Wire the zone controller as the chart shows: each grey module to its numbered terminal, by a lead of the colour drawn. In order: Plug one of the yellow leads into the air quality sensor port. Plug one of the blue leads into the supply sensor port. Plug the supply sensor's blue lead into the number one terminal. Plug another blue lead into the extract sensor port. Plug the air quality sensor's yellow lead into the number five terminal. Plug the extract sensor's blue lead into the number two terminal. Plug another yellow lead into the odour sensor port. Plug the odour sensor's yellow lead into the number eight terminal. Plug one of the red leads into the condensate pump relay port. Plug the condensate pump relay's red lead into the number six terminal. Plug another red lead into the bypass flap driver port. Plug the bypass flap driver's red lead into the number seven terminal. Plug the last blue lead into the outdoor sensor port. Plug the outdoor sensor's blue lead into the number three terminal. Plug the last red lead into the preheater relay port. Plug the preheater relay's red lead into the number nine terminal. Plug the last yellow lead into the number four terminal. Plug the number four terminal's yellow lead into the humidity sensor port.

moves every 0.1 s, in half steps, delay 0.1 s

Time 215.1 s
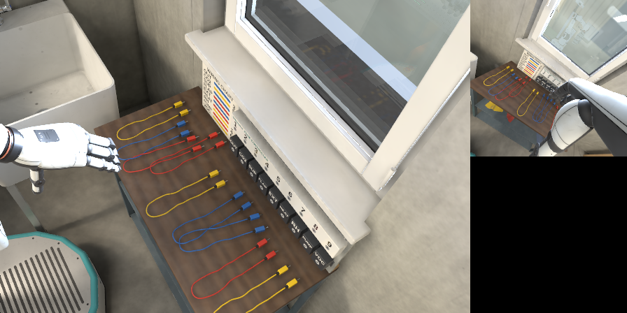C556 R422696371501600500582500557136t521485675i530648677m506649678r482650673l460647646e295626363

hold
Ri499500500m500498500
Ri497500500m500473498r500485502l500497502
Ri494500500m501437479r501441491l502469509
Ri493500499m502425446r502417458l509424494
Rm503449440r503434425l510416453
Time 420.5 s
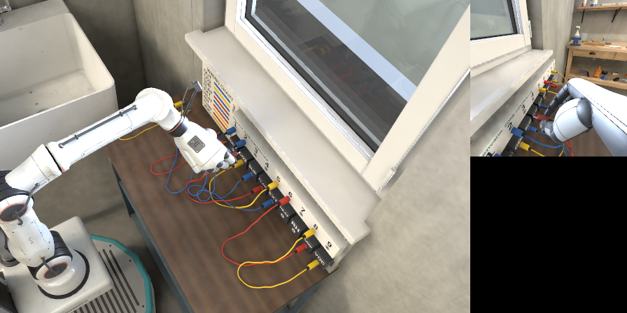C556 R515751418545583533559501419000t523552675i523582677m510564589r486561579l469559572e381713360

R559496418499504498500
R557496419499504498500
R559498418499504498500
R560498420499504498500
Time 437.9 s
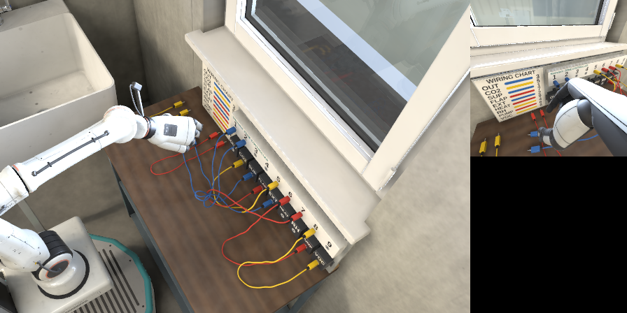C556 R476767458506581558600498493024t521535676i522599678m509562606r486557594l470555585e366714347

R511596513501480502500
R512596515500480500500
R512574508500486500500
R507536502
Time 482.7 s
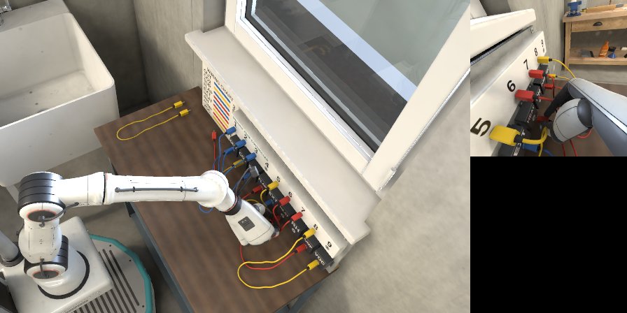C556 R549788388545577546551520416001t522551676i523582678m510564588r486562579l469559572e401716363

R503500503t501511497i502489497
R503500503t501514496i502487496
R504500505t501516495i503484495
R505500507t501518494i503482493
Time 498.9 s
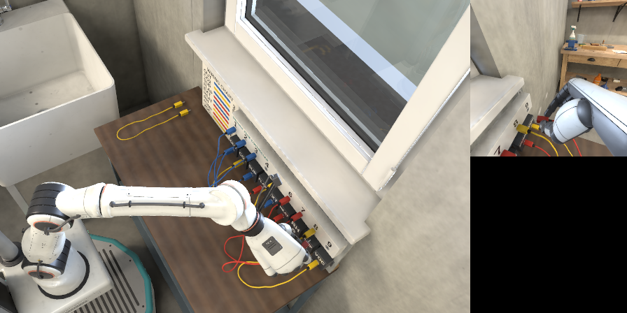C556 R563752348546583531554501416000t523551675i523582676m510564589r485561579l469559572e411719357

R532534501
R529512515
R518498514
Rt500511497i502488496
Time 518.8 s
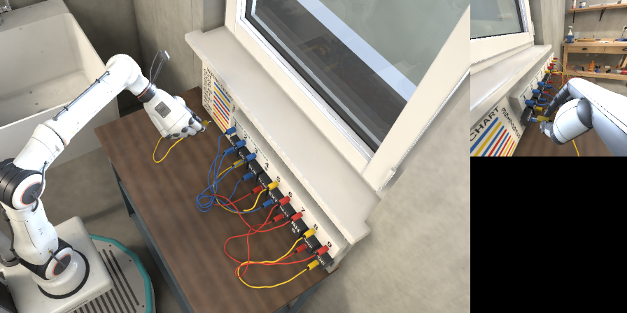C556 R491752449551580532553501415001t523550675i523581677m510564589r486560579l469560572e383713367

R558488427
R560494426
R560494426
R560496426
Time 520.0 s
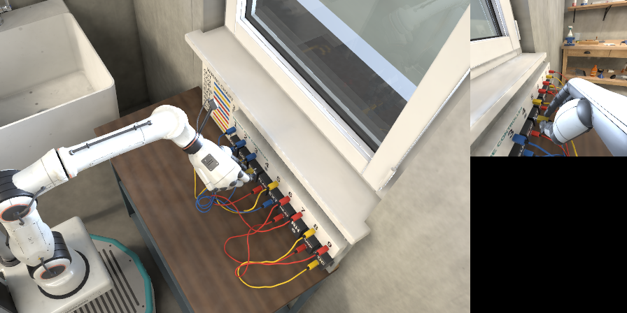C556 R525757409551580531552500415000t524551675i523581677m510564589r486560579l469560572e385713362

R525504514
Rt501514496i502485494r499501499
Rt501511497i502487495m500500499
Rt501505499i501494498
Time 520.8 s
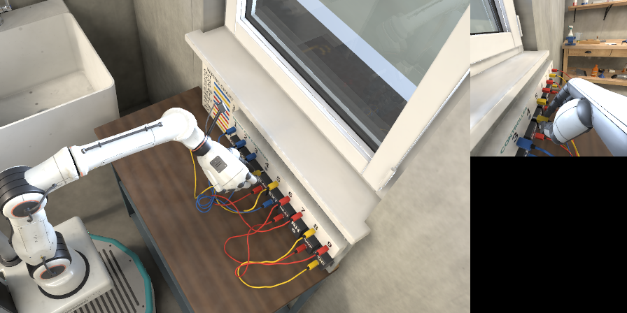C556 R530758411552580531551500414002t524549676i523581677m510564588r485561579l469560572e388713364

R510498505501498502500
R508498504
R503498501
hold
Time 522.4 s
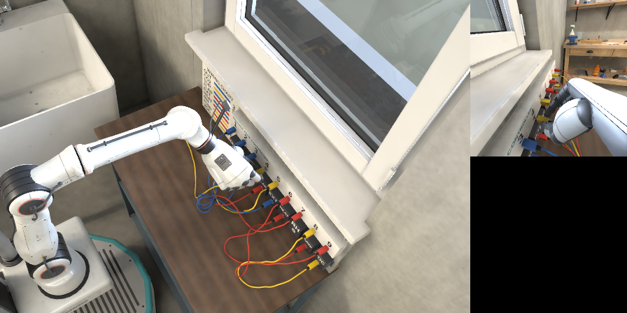C556 R533758413551580531552500415002t523549676i523581677m510564588r485561579l469560572e391714366

R505500502t502514496i502487496
R506500504t503515495i503484494
Rt503517494i503482493
Rt503518494i503481493
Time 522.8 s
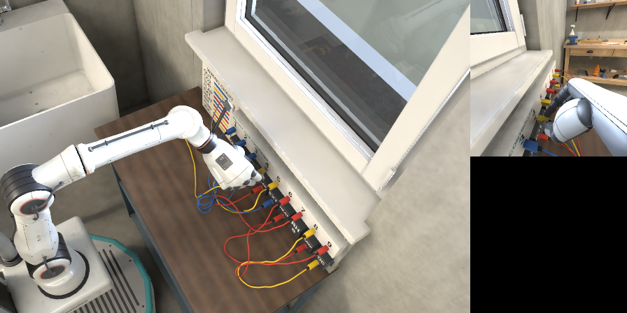C556 R533758414551580531552500415000t523551676i523581677m510564589r485561579l469560572e392714367

hold
hold
hold
R500502500t502514495i502485494
R497502499t502510497i502489496
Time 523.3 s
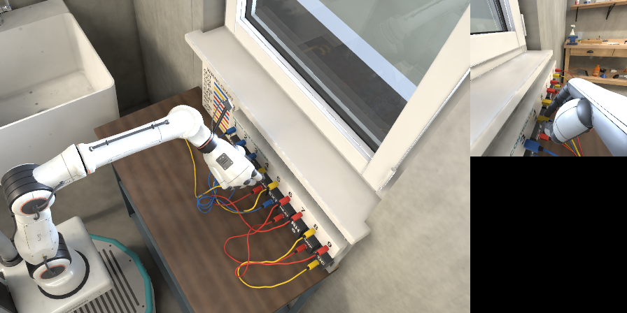C556 R533758414551580531552500415000t523551676i523581677m510564589r485561579l469560572e392714367

Rt501503499i501496499
R499498498t499500500i500501500
Rt500499500i500501500
Rt500499500i500502500
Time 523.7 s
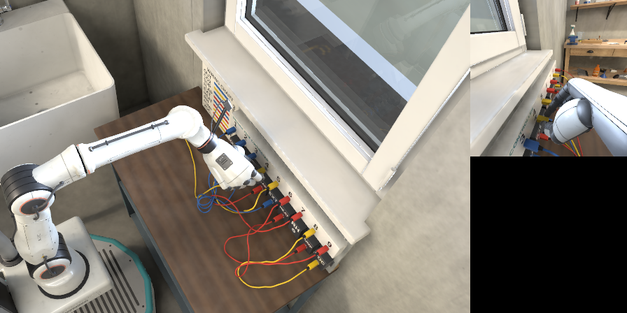C556 R533758414551580531552500415003t523549676i523583677m510564589r485561579l469560572e392714366

Rt500498500
Ri499501500
hold
R497500499t499499500i499502500m500497505r500498506l501498505
R491502493501498497500t499498501i500503501m500499505r500498505l500498504
R483504489502498493500i500503501m499499510r501497509l500497508
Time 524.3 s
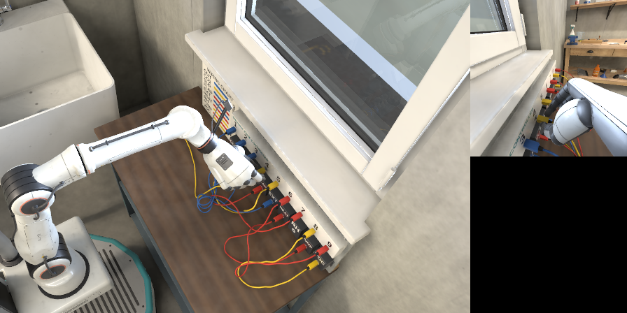C556 R533759414551580532553500415007t522546676i522586678m510562593r486559584l469558576e391714366

R478504487504500492500i499502500m499500508r501500506l500500505
R479506489504500494500t499499500i499501500m499500504r500500505l500501504
R488504492503498497500m500500503r499500503l501500502
R496500495m500500503r499500503
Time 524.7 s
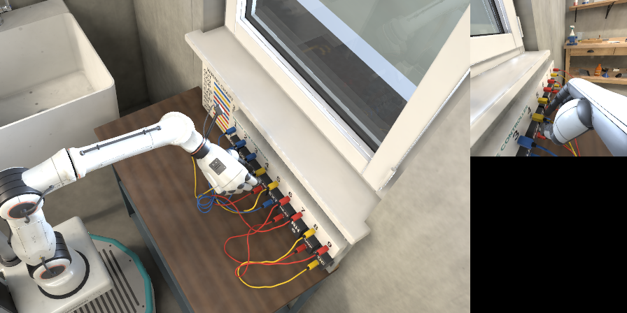C556 R529760412555576534553499415009t522545677i522589678m509562600r486558590l469558581e385713362

Rm500500503r500500502l501499501
Rt500503500i500497500m500501503r500499502l501499502
Rt500505500i501495500l501499502
Rt500505500i501494500m499500502
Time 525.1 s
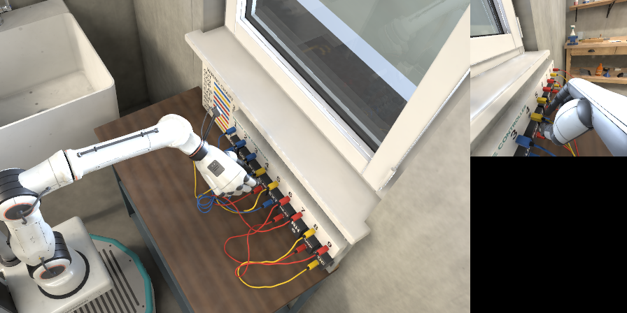C556 R529760411555576534554500416007t521546677i522587678m509562604r486557593l470556584e385713362

Rt500505500i501494500m500500501
Rt500505500i500495500
Rt500505500i500494500
Rt500505500i501494500
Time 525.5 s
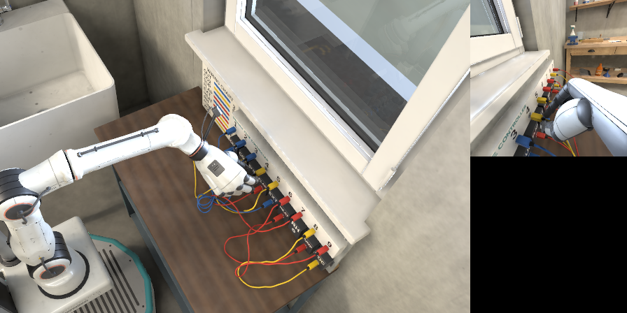C556 R529760412555576534554500416000t522553677i523580679m509562606r486557594l470556584e385713362

Rt500505500
Rt500504498i501494498m500500499
Rt501510497i502489497m500500496r500501497l500500498
Rt501514495i502485495m500499495r500500496l501500496
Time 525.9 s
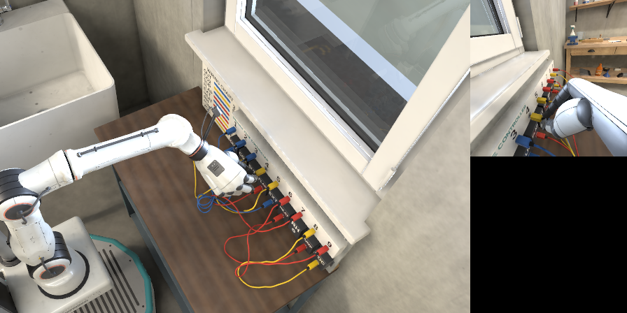C556 R529760411555576534554500416000t522554677i523577679m509562605r486557594l470556584e385713362

Rt501514496m500500495r500500496l501501496
Rm500500495r500500496l501501496
R504498505m500500496r500500496l501501497
R510496509m500500496r500501496l500501497
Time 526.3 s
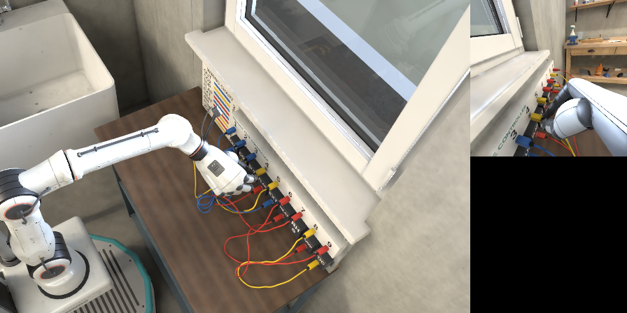C556 R529760411555576534553500415000t521555677i523577679m509562598r486557588l470557579e385713363

R513496512m500500496r500501496l500501497
R514496514m500500496r500501496l500501497
R510498515m500500496r500501496l500501497
hold
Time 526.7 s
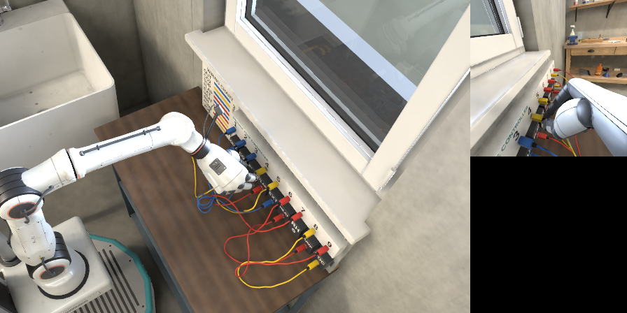C556 R531759413555577534553500415000t519555677i523578679m509562593r486558583l469558575e387713364

R500498500m500501497r499502498l500501498
R495498493
R495498493502500499500
Rm500501499r500502499
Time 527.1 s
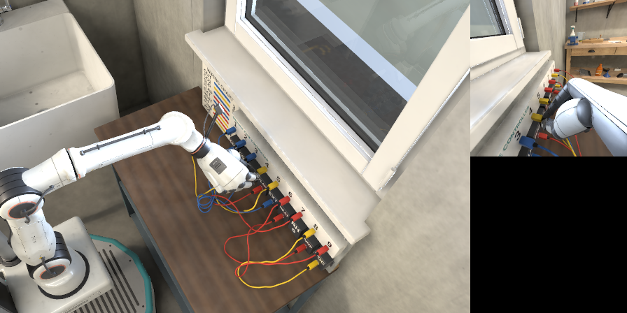C556 R530759413555576534553500415000t520555677i523577679m509563589r485560580l469559573e386713363

hold
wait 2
Rt502511497i502488496m500500501r500499500l500500501
Rt502503498i501496498m500501505r500500504l501499502
Rt501495499i499506499m500498512r500495508l501498506
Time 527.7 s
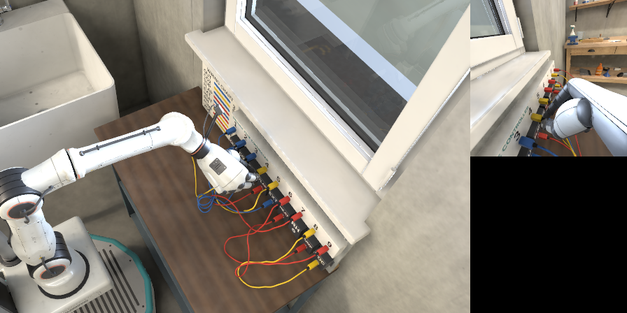C556 R530759412555576534553500415000t521555677i523578679m509564591r486561581l469559573e386713363

Rt501492500i499509500m500498513r500498507l501498507
Rt500492500i499510499
Ri499505500m499499504r500500503
Rt500499500m499500502r500500503l500500502
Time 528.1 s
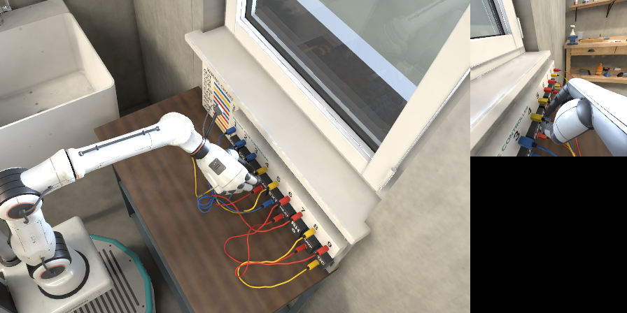C556 R530759412555576534553500415007t521546676i522587678m509562604r486558589l469557580e386713363

Rr500500503l500500502
Rr500500503l500500502
Ri500499500l501500502
Rr500499502
Rl501499501
Rl500499501
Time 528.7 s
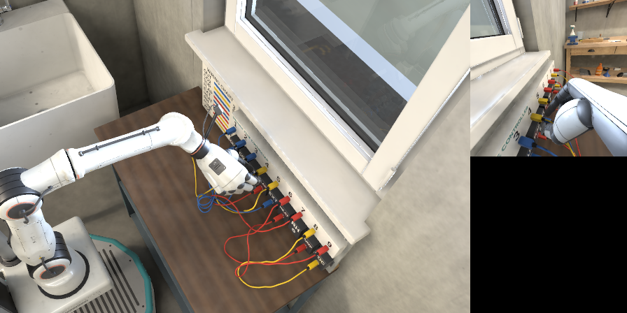C556 R530759412555576534553500415006t521546676i522586678m509562605r486557594l470556584e386713363

R493488494t500496500i500504500l500499501
R480472486
R466462489500496500500t500495500i500505500
R455468504500492500500i500504500
R447478524498484501500t500497500i500504500
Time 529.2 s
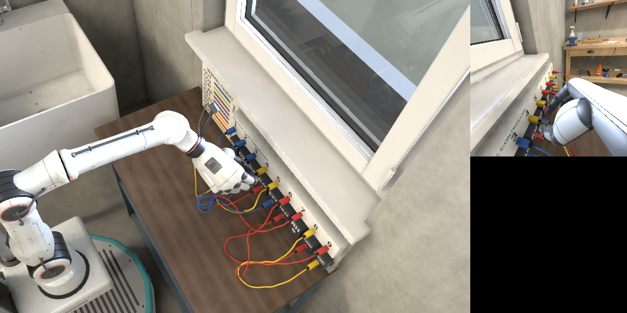C556 R525753411554576535555500416013t521542676i522591678m508562605r486557594l469556585e380712359

R440488544498476501500
R434494557498472501500t500498500
R431498560499470503500
R431498560501470502500t500498500i499502500
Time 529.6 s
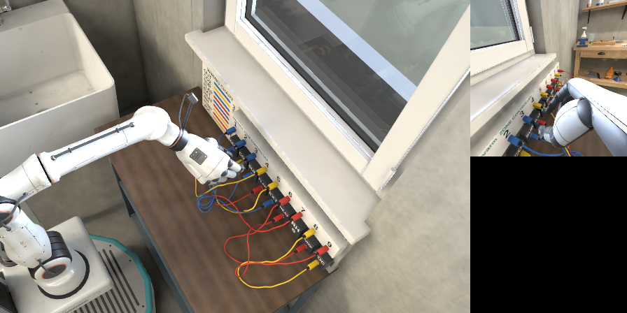C556 R511751422548577543568498427017t521539676i523593678m508562605r486557594l469556585e372713354

R431496562501470502500
R431496562501468502500i500502500
R433498561499468503500t500499500
R433498561499470503500t500498500i500502500
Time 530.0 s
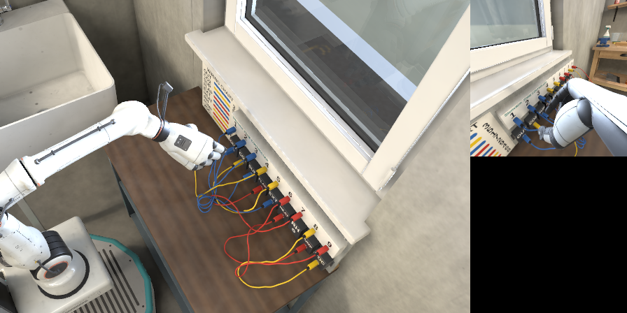C556 R496751436537577552583498444019t521538676i522595678m508562605r486557594l469556585e367714348

R432498564501468502500
R432498564501468502500t501498500i500502500
R432496564501470502500
R436500563501468502500t500498500i499502500
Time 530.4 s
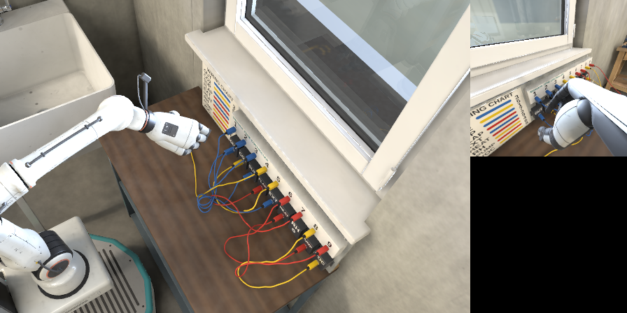C556 R481750451524578557593498464022t521536676i523597678m508562605r486557594l469556585e366714344

R443508558501468502500
R456524548501470502500
R472546538499470503500
R490568530501468502500
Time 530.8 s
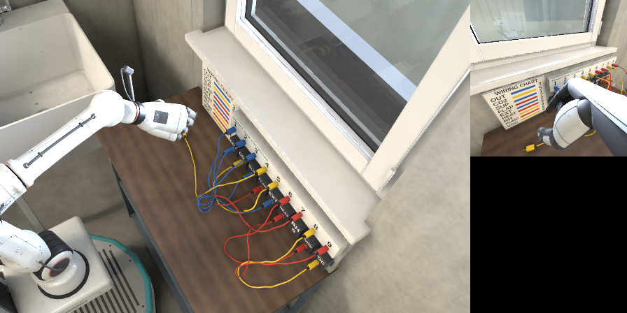C556 R469754463511579560599498485025t521534676i522598678m508562605r486557594l469556585e367714344

R503584520501468502500
R511590513501472502500
R513588512501474502500
R513584512500474500500
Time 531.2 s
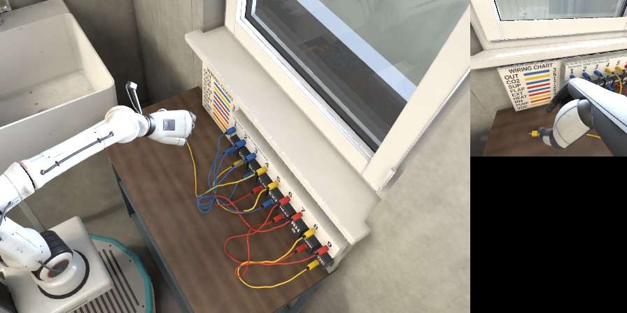C556 R469772468496580560600499508025t521534676i522598678m508562605r486557594l469556585e369713349

R512578510502476499500
R512572508502480499500
R510550505500488500500
R506522500
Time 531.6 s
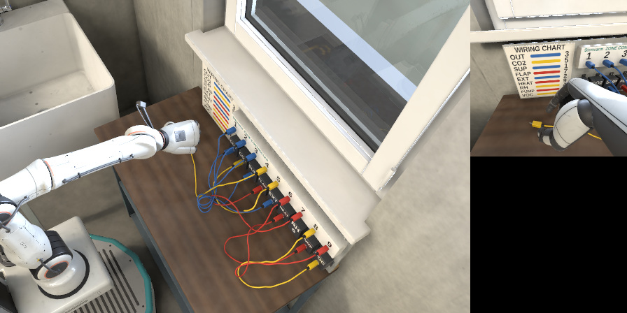C556 R471789471486580558597499525025t521534676i522598678m508562605r486557594l469556585e375713356

R503502497502500499500
hold
hold
hold
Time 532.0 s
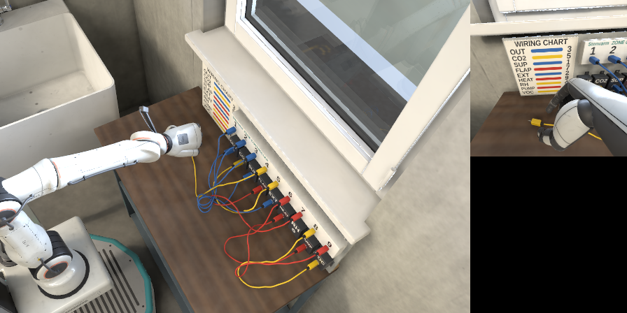C556 R471790471485580558597499526025t521534676i522598678m508562605r486557594l469556585e375712356

hold
hold
R500500500
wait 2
R502514512500498500500t500501500i499499500
R504532526500494500500t500503500i499497500
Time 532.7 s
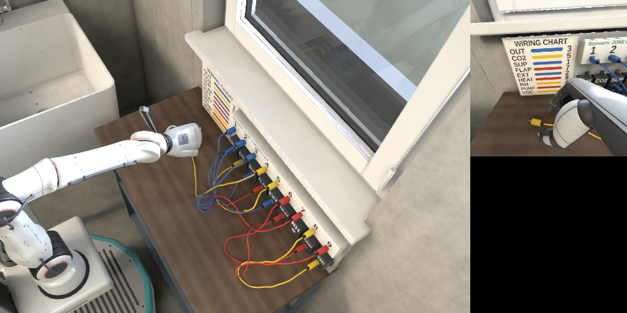C556 R471790471485580558597499526025t521534676i522598678m508562605r486557594l469556585e377712357

R505538530500494500500t501510498i501491498m500500497r500500497l501500498
R505532526502496499500t500504500i500495500m500500501r499500500l501500500
R502526516502498499500t500502501r500500501
R499522509t500499501i499500500m500500501r500500501l500500501
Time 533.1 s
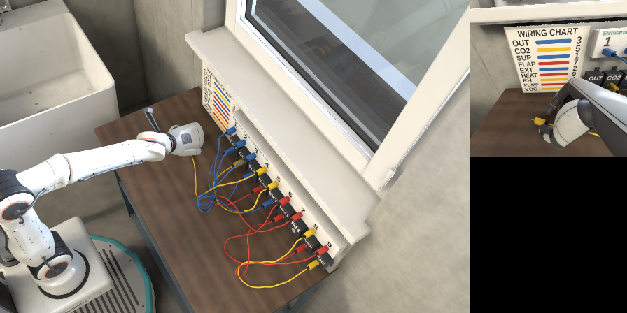C556 R472798477483580557595499530015t522540676i522592678m509562605r486557593l470556584e383713362

R498520505t501509498i501490497m500500497r500501497l500500498
R498518505t500501500i500499500m500500501r500500501l500500501
R497512503t500506499i500494499m500500499r500500499l500500499
R498508501t499512497i502489497m500500496r500501496l501501497
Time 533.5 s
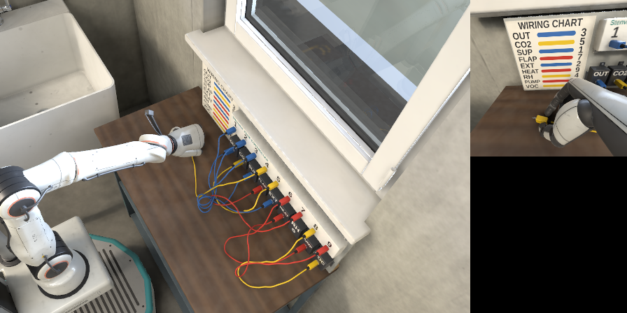C556 R472802479483580558595499530009t523545675i522588677m509561605r486557593l470555584e384713364

Rt500518495i503481494r500500496
Rt499516495m500500495r500500496l501501496
Rm500500496r500500496l501501497
Rt499515496i502487496m500500496r500501496l501501497
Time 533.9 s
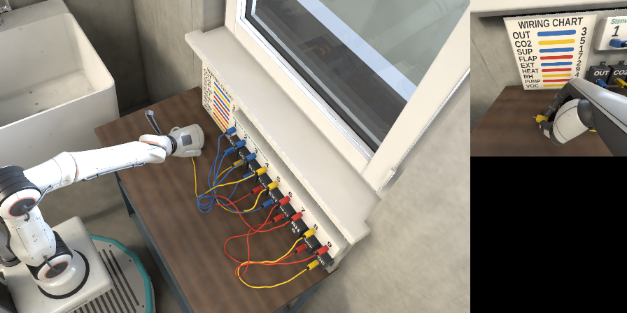C556 R472802479483580558595499530000t525550674i524581675m509562598r486557588l470557579e384713364

Rm500500496r500501496l500501497
Rt499516495i502486495m500500496r500501496l500501497
Rt499517495i502485495m500500496r500501496l500501497
Rm500501496r499501497l500501497
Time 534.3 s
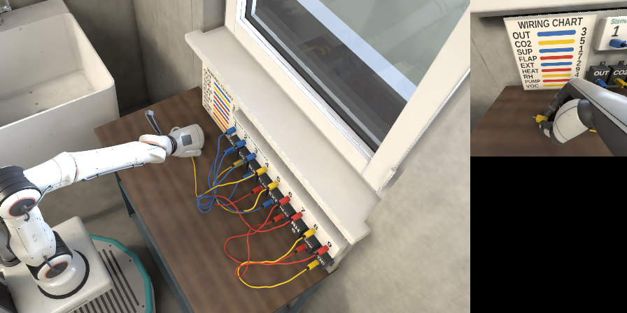C556 R472802479483580558595499530000t525550675i524581676m509562593r486558583l470558575e384713364

hold
R501494497500504500500i502484494m500502498r499502498
R503474490500512500500
R505454485500516500500
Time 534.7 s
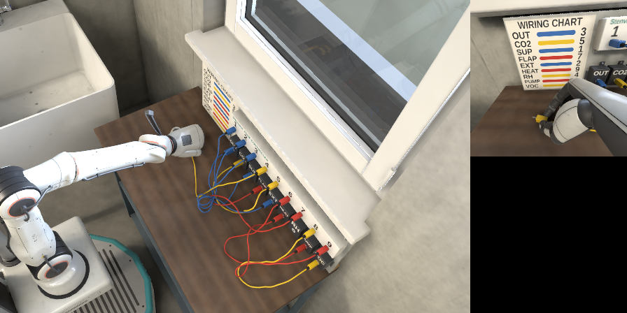C556 R472801478484580558596499528001t524551675i524581676m509564590r485560580l469559573e382713362

R507446480499520498500
R510448475497522499500
R511444472500522500500
R513436467500526500500
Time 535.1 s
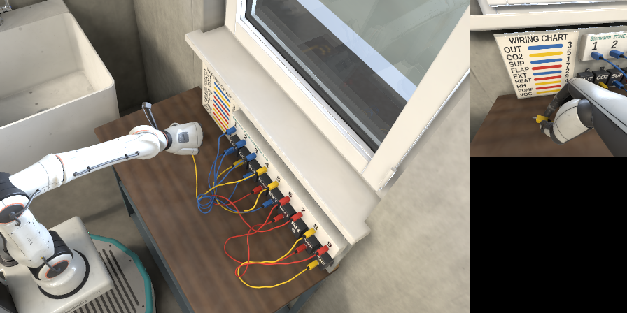C556 R474789473494579561599499511001t523551675i523581676m509564589r485560580l469559573e376712357

R517428459498530501500
R521420454497534499500
R522418451499536498500
R520416452499538498500
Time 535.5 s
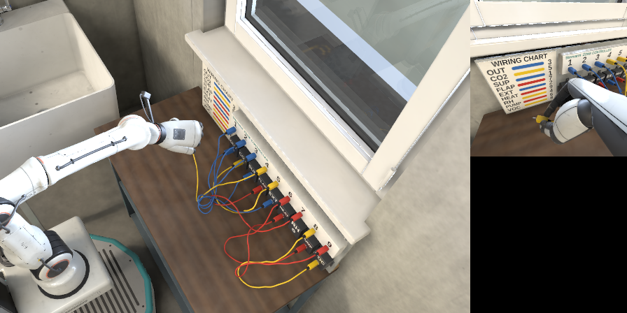C556 R478775465507579561599499490001t523551675i523581676m509564589r485560580l469559573e371713351

R521416454498538501500
R525422452498536501500
R528430449498536501500
R536448442498528501500
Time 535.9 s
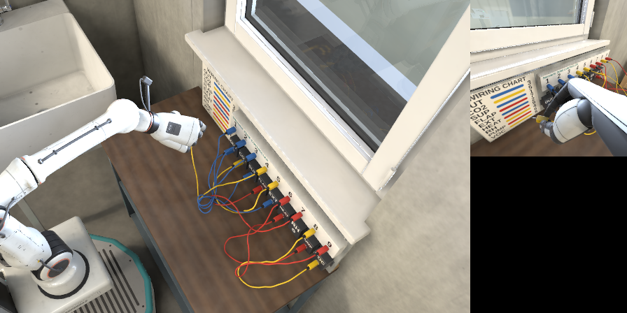C556 R484758455523579557593500463001t523551675i523581676m509564589r485560580l469559573e370713349

R546464434501518502500t502517494r500501499
R554480426503510503500
R556490421503508503500t502514495i502487495
R559496418501510504500t501512496i501489496l500500499
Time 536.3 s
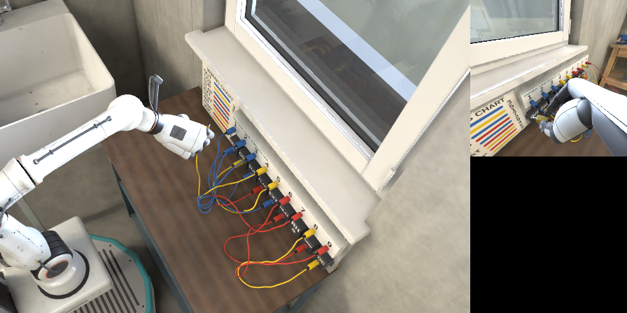C556 R494752440528579555588503452001t524551675i523581676m509564589r486561579l469559573e368713350

R560496420501510504500t501514495i502486495
R560496420503508501500t501516495i502484495
R560496420503510501500t501517494i502484494l501500500
R560498420501510502500i502483494
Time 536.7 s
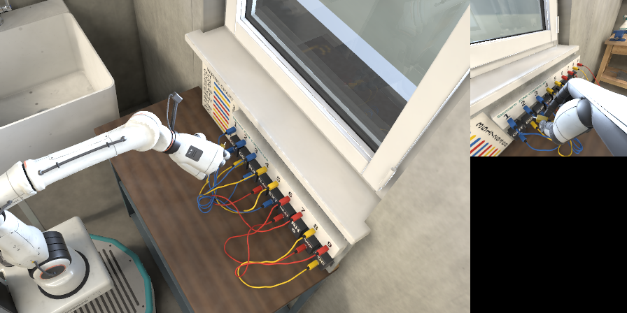C556 R506751422529578555585506448001t524551675i523581677m509564589r486561579l468559572e368713353

R558498421501510504500t501518495i503482494
R558496421503510503500t501515496i502485495
R558498421503508501500t501517495i503483494
R560498420503508501500t501515495i503485494
